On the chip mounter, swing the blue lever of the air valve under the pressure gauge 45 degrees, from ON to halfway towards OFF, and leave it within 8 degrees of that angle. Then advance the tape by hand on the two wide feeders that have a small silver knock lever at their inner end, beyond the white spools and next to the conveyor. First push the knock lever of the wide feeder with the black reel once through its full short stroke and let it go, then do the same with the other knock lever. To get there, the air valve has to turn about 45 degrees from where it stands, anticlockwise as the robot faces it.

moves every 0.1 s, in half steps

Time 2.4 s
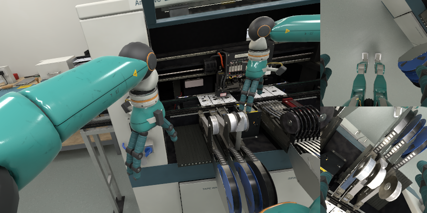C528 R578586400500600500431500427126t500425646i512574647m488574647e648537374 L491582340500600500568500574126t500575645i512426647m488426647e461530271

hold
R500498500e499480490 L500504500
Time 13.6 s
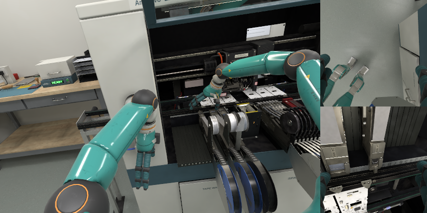C528 R546626465467590529406470485126t500423645i512574647m488574647e606556388 L479616361488599491516511598126t500575646i512426647m488426647e463568296

hold
hold
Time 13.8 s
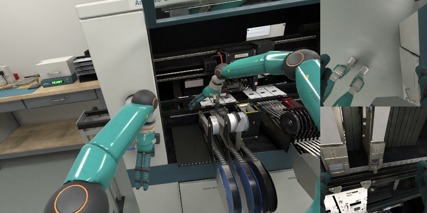C528 R546626465468590529405471485126t500423645i512574647m488574647e605556388 L479616361488599491516511598126t500575646i512426647m488426647e463568296

R507530503t500503502
hold
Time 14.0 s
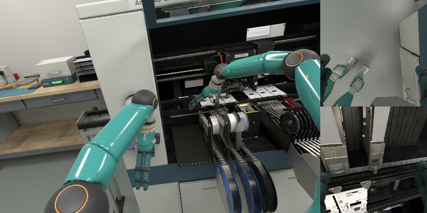C528 R546627465469590530405472486126t500423645i512574647m488574647e604556388 L479616361488599491516511598126t500575646i512426647m488426647e463568296

hold
Rt500504502
hold
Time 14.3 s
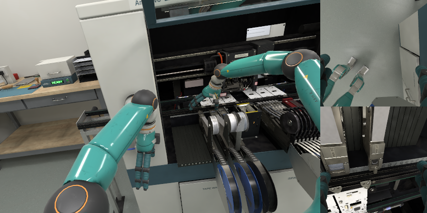C528 R546626465469590530405472486126t500424646i512574647m488574647e604556388 L479616361488599491516511598126t500575646i512426647m488426647e463568296

hold
R508518503t500504501
R510506501e533514503
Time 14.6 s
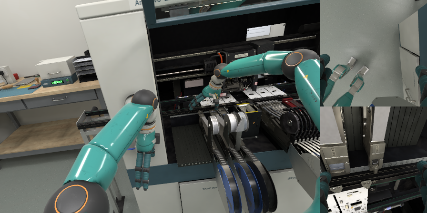C528 R546626465469591529405472486126t500425646i512574647m488574647e604556388 L479616361488599491516511598126t500575646i512426647m488426647e463568296

R510490499
R508476497
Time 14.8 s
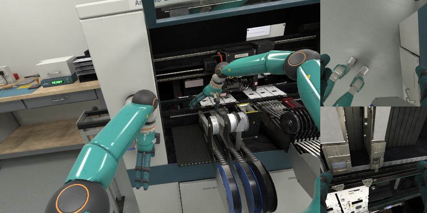C528 R547625465468590529405471486126t500427646i512574647m488574647e607556388 L479616361488599491516511598126t500575646i512426647m488426647e463568296

R505462495
R503444493t500499500
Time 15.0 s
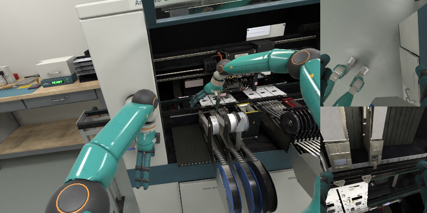C528 R547621465466590528406469486126t500427646i512574647m488574647e609555387 L479616362488599491516511598126t500575646i512426647m488426647e463568296

R505430481t500498499
R510422468t500498499
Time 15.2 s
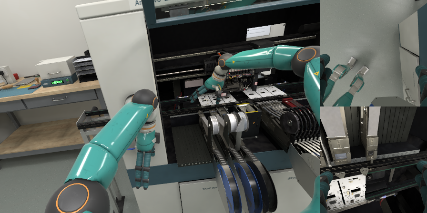C528 R548614463465590528406468486126t500427646i512574647m488574647e611553386 L479616361488599491516511598126t500575646i512426647m488426647e463568296

R516426453
R518438443e561486475
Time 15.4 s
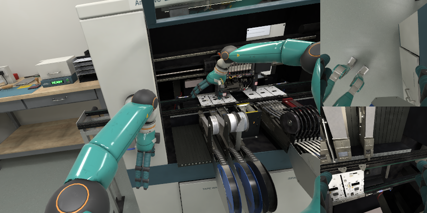C528 R550605458465589528406468486126t500425646i512574647m488574647e616550383 L479616361488599491516511598126t500575646i512426647m488426647e463568296

R520450439
R518462441
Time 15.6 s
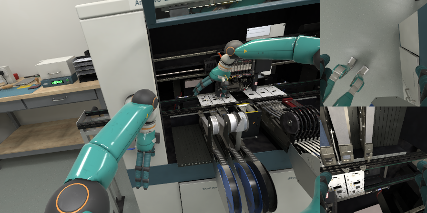C528 R552599452465589528406468486126t500425645i512574647m488574647e623549380 L479616361488599491516511598126t500575646i512426647m488426647e463568296

R515474449
R511482464
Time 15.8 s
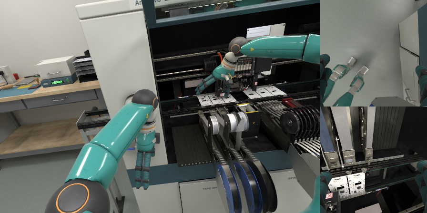C528 R554596446465589528406468486126t500425645i512574647m488574647e628549378 L479616361488599491516511598126t500575646i512426647m488426647e463568296

R505492481
hold
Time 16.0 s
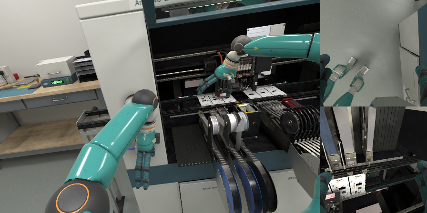C528 R555595444465589528406468486126t500425645i512574647m488574647e630549377 L479616361488599491516511598126t500575646i512426647m488426647e463568296

R500500500
hold
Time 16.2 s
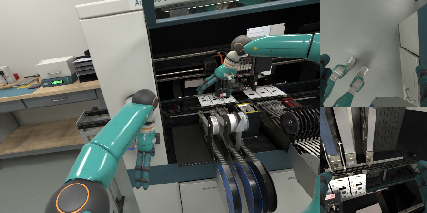C528 R555595444465589528406468486126t500425645i512574647m488574647e630549377 L479616361488599491516511598126t500575646i512426647m488426647e463568296

hold
hold
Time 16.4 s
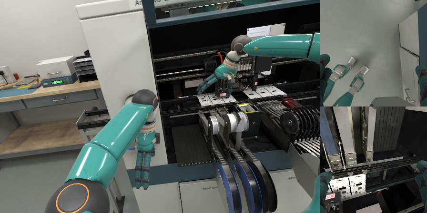C528 R555595444465589528406468486126t500425645i512574647m488574647e630549377 L479616361488599491516511598126t500575646i512426647m488426647e463568296

R500500500
hold
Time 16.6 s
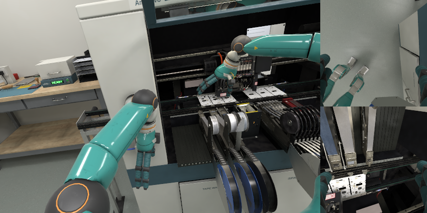C528 R555595444465589528406468486126t500425645i512574647m488574647e630549377 L479616361488599491516511598126t500575646i512426647m488426647e463568296

hold
hold
